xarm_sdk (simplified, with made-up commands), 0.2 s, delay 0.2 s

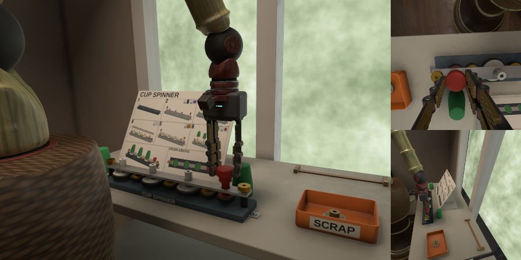R 318 -338 108, 0 0 -100, 22 97 0, 41. Camera -302 -488 338, 92 33 -21, 33 -94 -4
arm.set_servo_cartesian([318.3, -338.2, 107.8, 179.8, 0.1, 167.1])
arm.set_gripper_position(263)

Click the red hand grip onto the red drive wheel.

arm.set_servo_cartesian([318.1, -338.3, 98.8, 179.8, 0.1, 167.1])
arm.set_gripper_position(205)
